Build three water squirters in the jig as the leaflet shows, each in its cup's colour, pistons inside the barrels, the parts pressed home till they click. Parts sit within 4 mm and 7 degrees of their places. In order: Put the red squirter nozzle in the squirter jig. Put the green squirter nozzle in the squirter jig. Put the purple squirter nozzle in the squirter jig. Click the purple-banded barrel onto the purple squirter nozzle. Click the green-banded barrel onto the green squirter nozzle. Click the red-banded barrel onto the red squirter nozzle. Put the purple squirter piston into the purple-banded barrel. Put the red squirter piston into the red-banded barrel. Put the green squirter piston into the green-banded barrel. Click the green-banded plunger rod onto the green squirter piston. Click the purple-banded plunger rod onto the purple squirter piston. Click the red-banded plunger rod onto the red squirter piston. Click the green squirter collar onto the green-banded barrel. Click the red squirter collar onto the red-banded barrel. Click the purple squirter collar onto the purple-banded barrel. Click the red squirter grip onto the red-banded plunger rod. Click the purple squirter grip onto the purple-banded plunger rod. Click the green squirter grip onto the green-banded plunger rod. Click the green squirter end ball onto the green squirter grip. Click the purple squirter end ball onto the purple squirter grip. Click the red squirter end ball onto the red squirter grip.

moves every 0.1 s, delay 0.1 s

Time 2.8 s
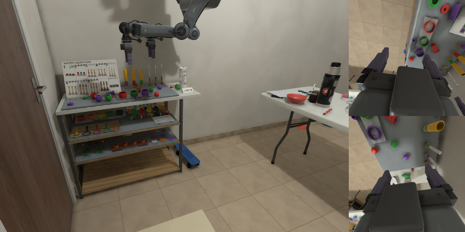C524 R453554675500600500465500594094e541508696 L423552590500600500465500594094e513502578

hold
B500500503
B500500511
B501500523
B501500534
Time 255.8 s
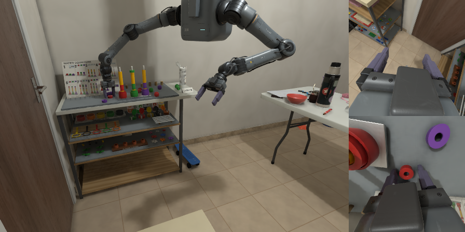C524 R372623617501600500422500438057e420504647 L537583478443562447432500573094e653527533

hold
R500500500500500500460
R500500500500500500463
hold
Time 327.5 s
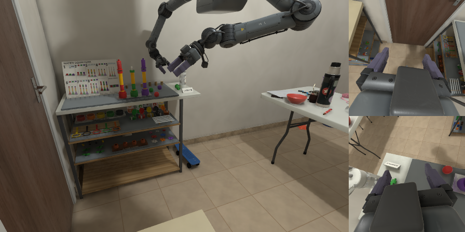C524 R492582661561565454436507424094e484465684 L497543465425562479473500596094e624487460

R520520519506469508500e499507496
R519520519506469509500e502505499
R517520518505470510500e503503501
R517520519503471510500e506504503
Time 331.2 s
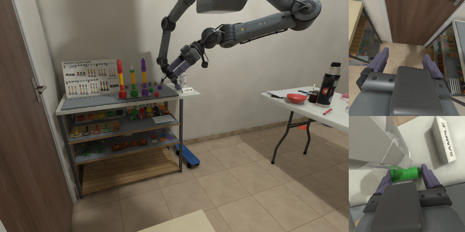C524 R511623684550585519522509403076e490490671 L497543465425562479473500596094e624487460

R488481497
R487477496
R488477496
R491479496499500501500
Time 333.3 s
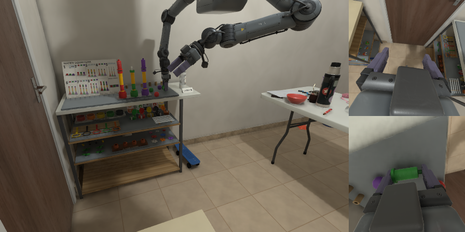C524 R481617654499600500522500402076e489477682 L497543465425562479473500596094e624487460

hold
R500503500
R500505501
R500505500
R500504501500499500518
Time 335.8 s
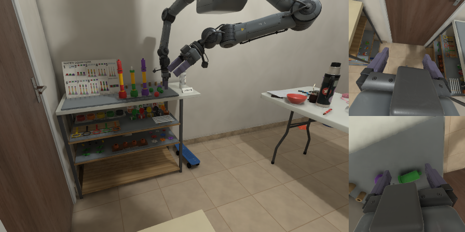C524 R481614654499600499520500402094e490475684 L497543465425562479473500596094e624487460

R498481500500520507460
R497484500500525509500
R496484501501527511460
R495484501503527511500
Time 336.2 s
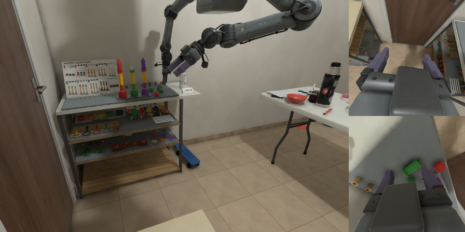C524 R480604654487599502487500401069e495468691 L497543465425562479474500596094e624487460

R494485501504527510500
R490489499504527509500e496502497
R487493498505527508500
R484496497507527508500
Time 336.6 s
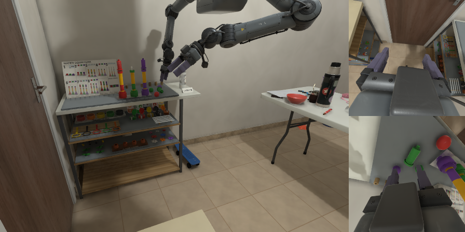C524 R476598654476596515447500415050e497467692 L497543465425562479473500596094e624487460

R486499497508527508500
R489505499508527507500
R494511501508526505500
R498515501507521504500
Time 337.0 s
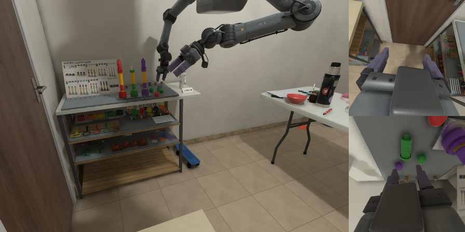C524 R471599653475590536418500443050e493476685 L497543465425562479473500596094e624487460

R500516501506516502500
R501514502503509501500
R500511501
R500506501
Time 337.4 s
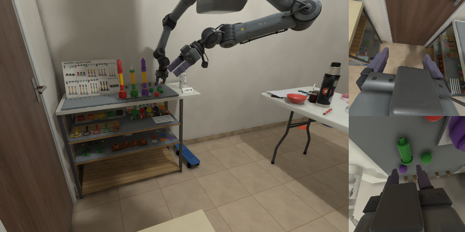C524 R471605654480587546408500461050e492487676 L496543465425562479473500596094e624487460

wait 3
R500500500
hold
hold
R499504500501499500500
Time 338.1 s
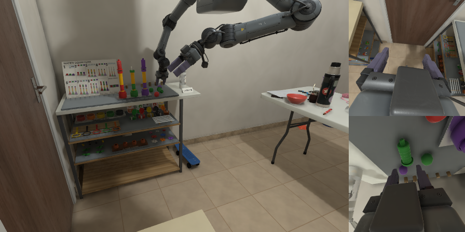C524 R471606654480587546408500461050e492488676 L497543465425562479473500596094e624487460

R499509499
R499516499501499500500
R498522500501499500500
R499524499
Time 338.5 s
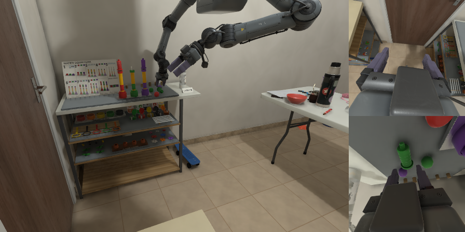C524 R470610654480586547409501459050e492490673 L497543465425562479473500596094e624487460

R500523499
R500517500
R501510500500500500460
R500505500500500501460
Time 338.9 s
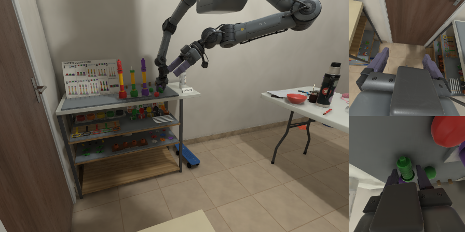C524 R470620653479586547409501459050e492495667 L497543465425562479473500596094e624487460

R500502500500500500460
R500501500500500500500
hold
R500500500500500500460
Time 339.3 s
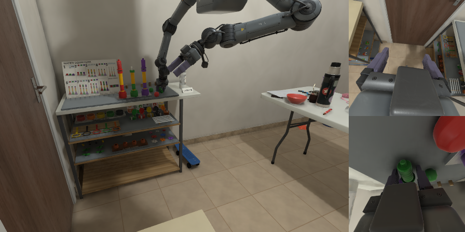C524 R470621653479586547409500459042e492496666 L497543465425562479473500596094e624487460

R500499500500500500470
hold
hold
hold
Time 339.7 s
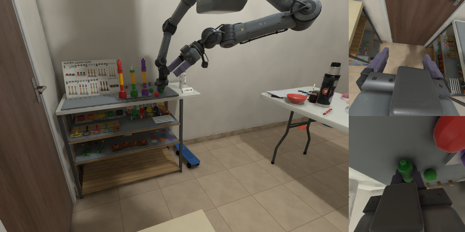C524 R470621653479586547409500459030e492496666 L497543465425562479473500596094e624487460

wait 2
R500494500
R500485501
R498473502497501499500e497481519
R495464502493502497500
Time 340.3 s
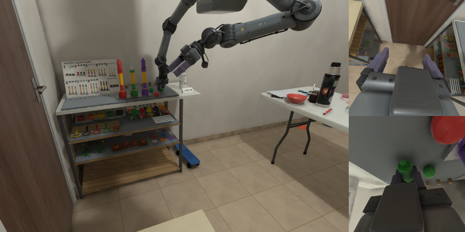C524 R470618653479586547409500459030e492494668 L497543465425562479473500596094e624487460

R492462505489503495500
R490465506486504494500
R486469507484504494500
R483472508483504494500
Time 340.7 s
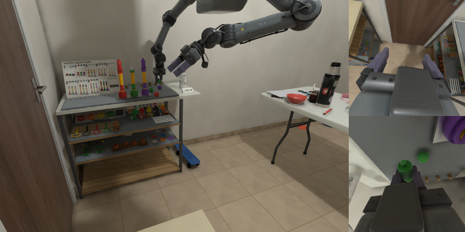C524 R466600655488594532407500464030e492480682 L497543465425562479474500596094e624487460

R481475509483505495500
R479478509483505495500
R476479508483504495500
R474480508483504496500
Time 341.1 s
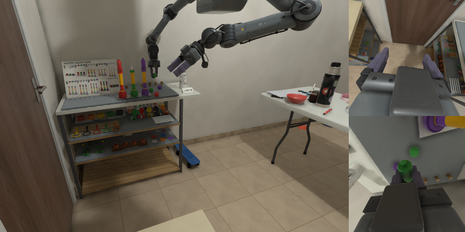C524 R457589659498600507405500470030e495468691 L497543465425562479474500596094e624487460

R474480506483505496500
R474479504483505496500
R473478500482504497500
R474477497482504497500
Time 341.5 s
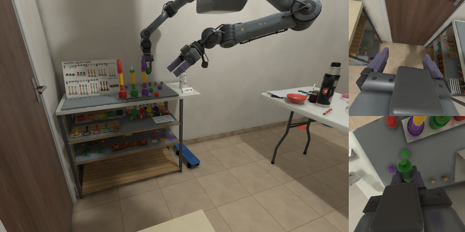C524 R445580661505598481403500477030e495463693 L497543465425562479474500596094e624487460

R475476493483504497500
R475475489483504497500
R477475485483504497500
R478475480483505498500
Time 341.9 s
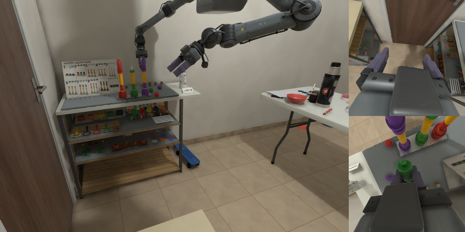C524 R434569657508589455401500483030e491463690 L497543465425562479473500596094e624487460

R481475476483505498500
R484476475482504499500
R485477472482504499500
R488478470483504499500
